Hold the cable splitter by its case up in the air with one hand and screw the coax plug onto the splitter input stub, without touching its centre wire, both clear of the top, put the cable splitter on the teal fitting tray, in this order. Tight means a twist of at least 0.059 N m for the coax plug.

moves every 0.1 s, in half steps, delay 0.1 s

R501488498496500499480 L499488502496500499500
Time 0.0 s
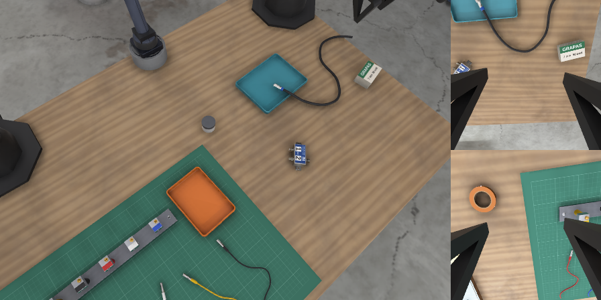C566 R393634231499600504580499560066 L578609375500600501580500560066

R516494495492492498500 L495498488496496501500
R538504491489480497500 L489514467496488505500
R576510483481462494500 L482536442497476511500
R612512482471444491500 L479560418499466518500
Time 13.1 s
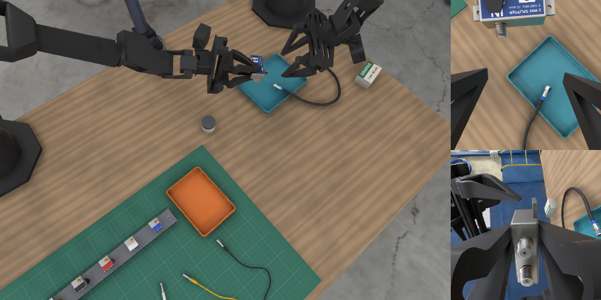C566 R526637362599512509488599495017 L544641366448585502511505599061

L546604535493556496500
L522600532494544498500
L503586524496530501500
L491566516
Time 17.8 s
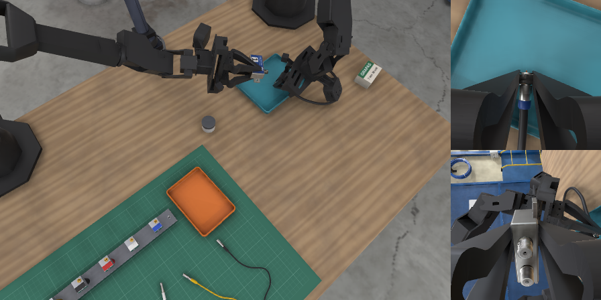C566 R526636363599512509488599495017 L544667374455588517543504590011

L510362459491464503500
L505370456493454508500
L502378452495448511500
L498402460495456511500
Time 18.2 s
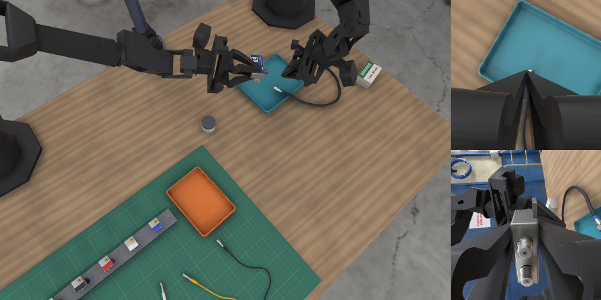C566 R526636363599512509488599495017 L545651369451587509524504597000

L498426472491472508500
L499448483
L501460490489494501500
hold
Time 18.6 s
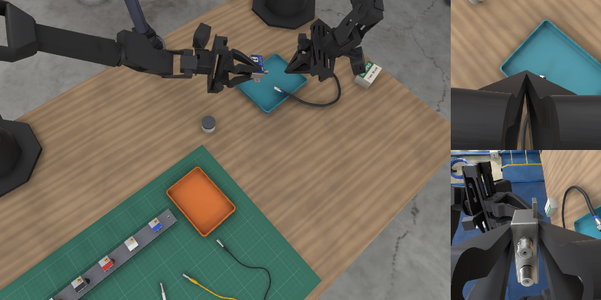C566 R526636363599512509488599495017 L544645365447584502509503600000

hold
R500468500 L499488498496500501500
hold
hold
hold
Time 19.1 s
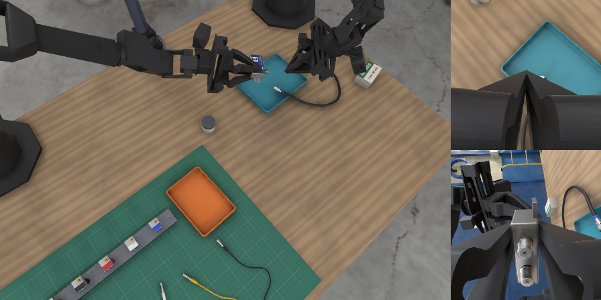C566 R526636363599512509489599495017 L544645365446584502509503600000

R501468498
L504498499496504499528
L513518504496512499500
L524540511495522496500
L532564518495530496500
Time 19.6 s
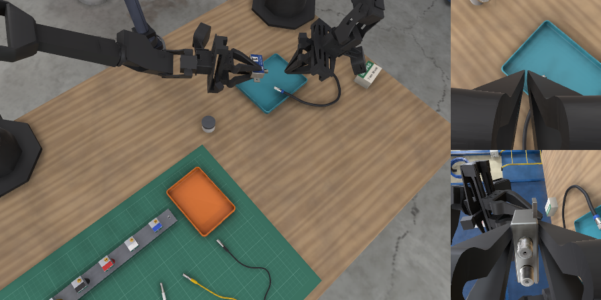C566 R526636363599512509489599495017 L545646366447585503513505599011

L531574522494534498500
L523574522496532499500
L511566518496524499500
L498552514498516499500
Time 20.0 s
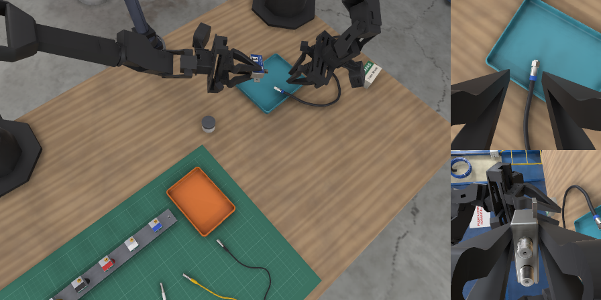C566 R526636363599512509489599495017 L549656369449586510531507595028

L493536508
L492520506
hold
hold
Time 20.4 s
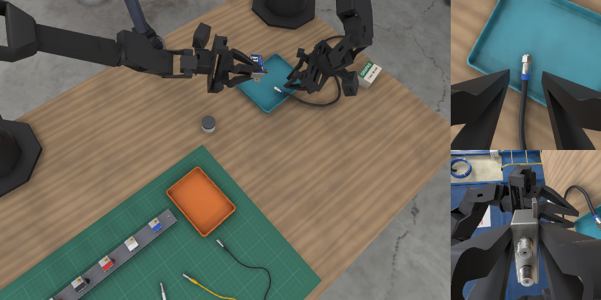C566 R526636363599512509489599495017 L549662370450586512535507593028

hold
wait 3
L491510502499504502500
L486520504502506501500
L477532506502508501500
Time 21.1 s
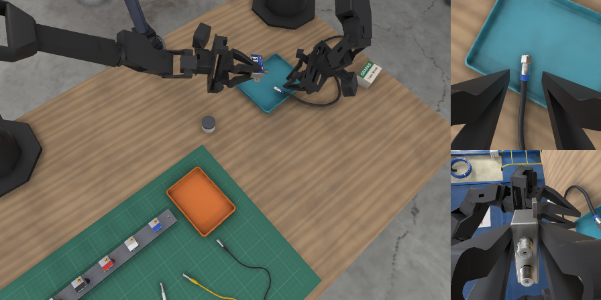C566 R526636363599512509489599495017 L548663370450586512536507593028

L473538506
L473538506502506501500
L475534507
L479526506
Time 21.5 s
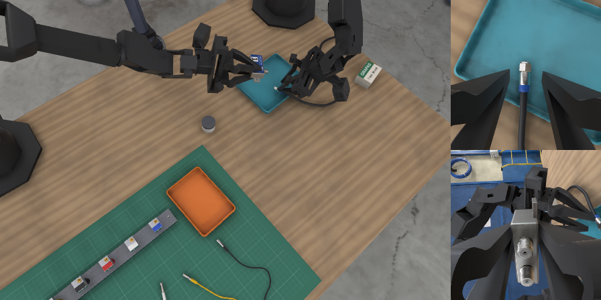C566 R526636363599512509489599495017 L545668371450586515539506592028

L482520503
hold
hold
hold
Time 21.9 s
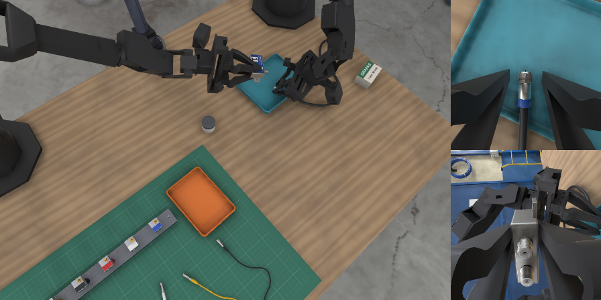C566 R526636363599512509489599495017 L543672372451585516539505592028

hold
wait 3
L496500501500500500472
hold
hold
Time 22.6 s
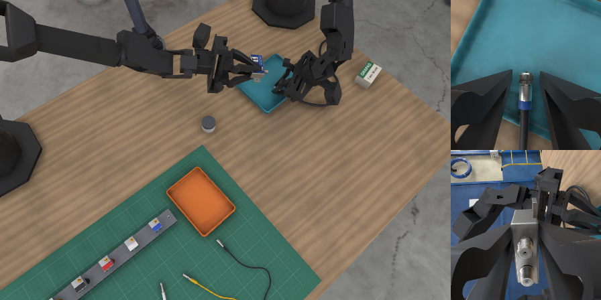C566 R526636363599512509488599495017 L543672372451585516539505592015

hold
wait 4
L499470496496500501500
L500440492494498500500
L504396487492492500500
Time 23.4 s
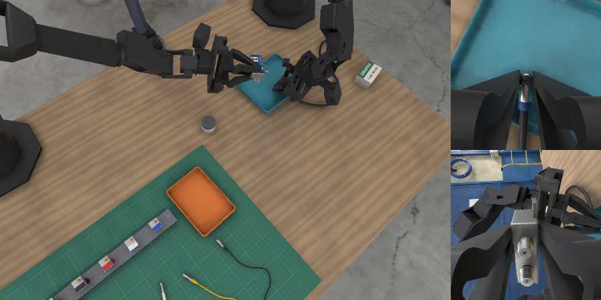C566 R526636363599512509488599495017 L543672372450585517539505592010

L510356474487482500500
L512342460487468502500
L510348453490456505500
L501358448495444511500
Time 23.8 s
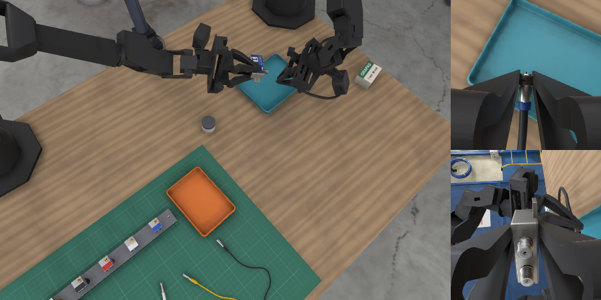C566 R526636363599512509488599495017 L543656370448585512529505596010

L491368447498440514500
L471384450499446516500
L456402453497458516500
L448426463493474510500
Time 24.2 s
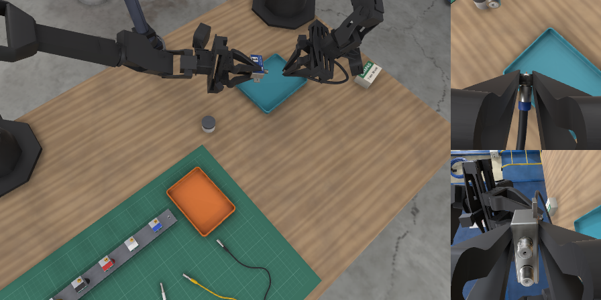C566 R526636363599512509488599495017 L542642363441581498498501600010

L449444474
L463456483
hold
hold
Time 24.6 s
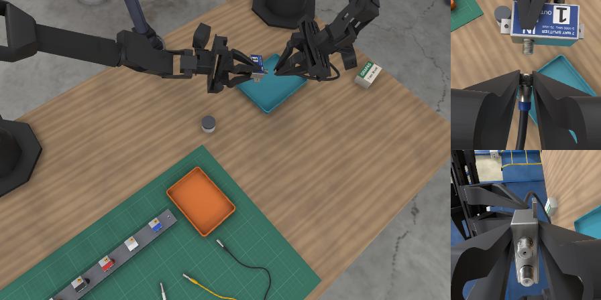C566 R526636363599512509488599495017 L536639360439579495490499600010

hold
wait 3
L494468494490500499500
L491474495490500497500
L487478496493500496500
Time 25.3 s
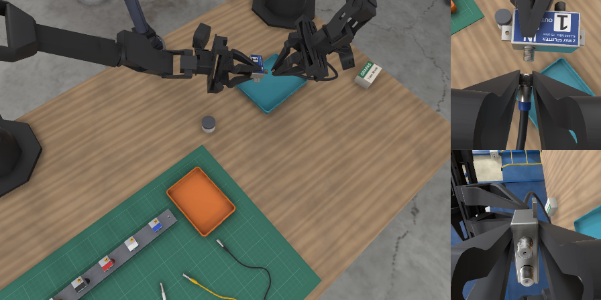C566 R526636363599512509488599495017 L535638360439579495491500600010

L486482498
hold
L492480498492500498500
hold
